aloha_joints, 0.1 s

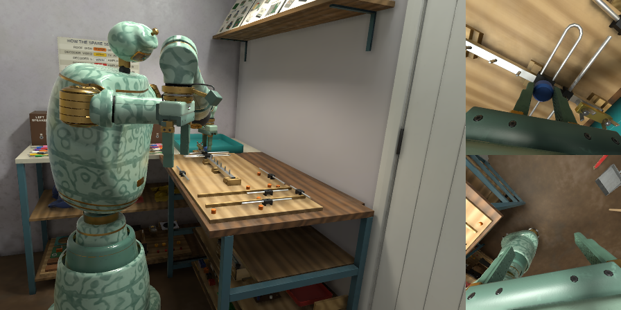R joints 98 -24 60 114 9 161 17, 412 -390 271, 0 0 -100, 0 -100 0, 110. L joints 129 114 -116 121 118 -116 -87, 294 520 97, 0 0 -100, -71 71 0, 35. Torso joints 250. Base. Camera 614 -1061 440, -11 97 -23, 99 13 6
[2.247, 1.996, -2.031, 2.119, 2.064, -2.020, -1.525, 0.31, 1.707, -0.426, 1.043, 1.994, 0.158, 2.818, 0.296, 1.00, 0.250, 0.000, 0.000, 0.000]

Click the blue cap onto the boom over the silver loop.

[2.252, 1.991, -2.047, 2.106, 2.048, -2.002, -1.541, 0.00, 1.707, -0.425, 1.043, 1.994, 0.158, 2.818, 0.296, 1.00, 0.250, 0.000, 0.000, 0.000]
